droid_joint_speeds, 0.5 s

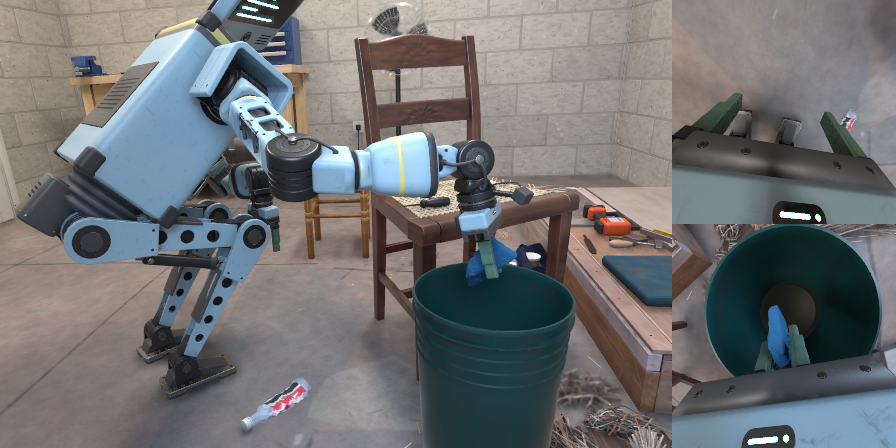R joints 9 64 47 79 60 -80 40, 362 -784 430, 9 -24 -97, -93 -36 0, 15. L joints 78 9 -89 115 31 -105 97, 298 -28 308, 0 0 -100, 0 -100 0, 110. Torso joints 20. Camera -337 -1236 782, 57 76 -30, 79 -61 -5

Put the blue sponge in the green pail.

[0.52, 0.00, -0.79, -0.58, 0.04, 0.50, -0.17, 0.91, 0.00, 0.00, 0.00, 0.00, 0.00, 0.00, 0.00, 0.00, 0.000]
